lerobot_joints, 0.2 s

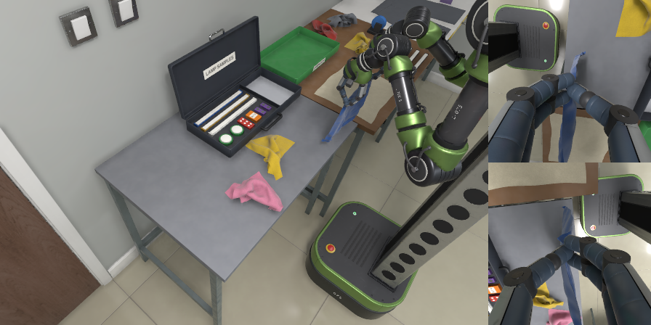R joints -25 -16 140 -15 -89 -159, 359 -119 1066, -3 0 -100, -100 0 3, 0, tips 0 -5 146, 12 3 148, -12 3 147. L joints -34 -13 138 -21 -92 -152, 357 82 1066, -3 0 -100, 100 1 -3, 0, tips 0 6 145, 12 -3 147, -12 -5 147. Torso joints 758. Base. Camera 115 1000 1761, 37 -52 -77, -77 -63 5
{"right_j1.pos": -25.4, "right_j2.pos": -15.8, "right_j3.pos": 140.3, "right_j4.pos": -15.3, "right_j5.pos": -89.3, "right_j6.pos": -159.1, "right_grip.pos": 0, "right_thumb_x.pos": 0.0, "right_thumb_y.pos": -5.0, "right_thumb_z.pos": 145.8, "right_index_x.pos": 11.5, "right_index_y.pos": 2.5, "right_index_z.pos": 147.6, "right_middle_x.pos": -11.5, "right_middle_y.pos": 3.0, "right_middle_z.pos": 147.4, "left_j1.pos": -33.6, "left_j2.pos": -13.3, "left_j3.pos": 138.2, "left_j4.pos": -20.6, "left_j5.pos": -91.6, "left_j6.pos": -152.4, "left_grip.pos": 0, "left_thumb_x.pos": 0.0, "left_thumb_y.pos": 5.9, "left_thumb_z.pos": 145.0, "left_index_x.pos": 11.5, "left_index_y.pos": -3.3, "left_index_z.pos": 146.9, "left_middle_x.pos": -11.5, "left_middle_y.pos": -5.4, "left_middle_z.pos": 147.1, "t1.pos": 757.9, "forward.pos": 0.0, "left.pos": 0.0, "turn_left.pos": 0.0}

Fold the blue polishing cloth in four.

{"right_j1.pos": -29.8, "right_j2.pos": -22.3, "right_j3.pos": 141.9, "right_j4.pos": -17.8, "right_j5.pos": -85.6, "right_j6.pos": -154.2, "right_grip.pos": 0, "right_thumb_x.pos": 0.0, "right_thumb_y.pos": 7.7, "right_thumb_z.pos": 139.4, "right_index_x.pos": 11.5, "right_index_y.pos": -8.7, "right_index_z.pos": 141.9, "right_middle_x.pos": -11.5, "right_middle_y.pos": -7.7, "right_middle_z.pos": 142.4, "left_j1.pos": -36.6, "left_j2.pos": -20.1, "left_j3.pos": 140.3, "left_j4.pos": -22.2, "left_j5.pos": -88.1, "left_j6.pos": -148.3, "left_grip.pos": 0, "left_thumb_x.pos": 0.0, "left_thumb_y.pos": -4.6, "left_thumb_z.pos": 140.4, "left_index_x.pos": 11.5, "left_index_y.pos": 6.0, "left_index_z.pos": 143.0, "left_middle_x.pos": -11.5, "left_middle_y.pos": 4.3, "left_middle_z.pos": 142.8, "t1.pos": 757.9, "forward.pos": 0.0, "left.pos": 0.0, "turn_left.pos": 0.0}
